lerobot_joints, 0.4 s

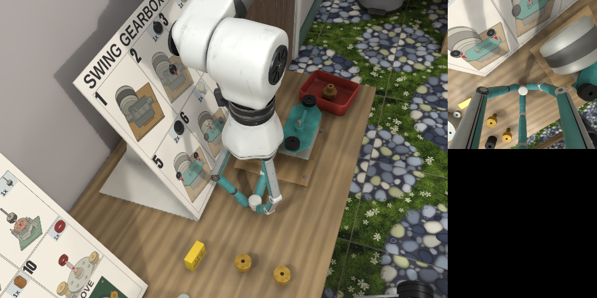R joints 110 26 -108 104 -81 76 59, 469 -3 24, 0 0 -100, -96 -27 0, 18, tips 0 -14 200, 14 8 200, -13 8 200. Torso joints 260. Camera 371 425 648, 21 -63 -75, -97 -24 -6
{"j1.pos": 110.3, "j2.pos": 25.8, "j3.pos": -108.3, "j4.pos": 103.8, "j5.pos": -81.2, "j6.pos": 75.6, "j7.pos": 59.0, "grip.pos": 10, "thumb_x.pos": 0.0, "thumb_y.pos": -13.8, "thumb_z.pos": 200.4, "index_x.pos": 14.3, "index_y.pos": 8.4, "index_z.pos": 200.4, "middle_x.pos": -13.4, "middle_y.pos": 8.4, "middle_z.pos": 200.4, "t1.pos": 260.0}

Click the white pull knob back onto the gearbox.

{"j1.pos": 113.0, "j2.pos": 27.3, "j3.pos": -106.8, "j4.pos": 104.6, "j5.pos": -78.3, "j6.pos": 77.9, "j7.pos": 58.3, "grip.pos": 7, "thumb_x.pos": 0.0, "thumb_y.pos": 7.4, "thumb_z.pos": 190.6, "index_x.pos": -13.3, "index_y.pos": -7.0, "index_z.pos": 186.8, "middle_x.pos": 13.1, "middle_y.pos": -7.4, "middle_z.pos": 186.9, "t1.pos": 261.3}
